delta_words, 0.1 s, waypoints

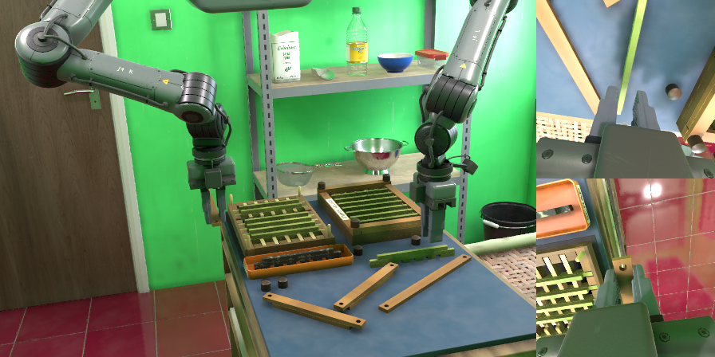R -139 479 1161, 0 100 0, -98 0 -21, 19. L 311 525 1121, 0 100 0, -21 0 98, 22. Base. Camera 594, -2 33 95, 100 5 0

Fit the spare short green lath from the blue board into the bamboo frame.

R right 0 tipaway 0 close 19 L down 28 near 3 tipaway 0 B500500500
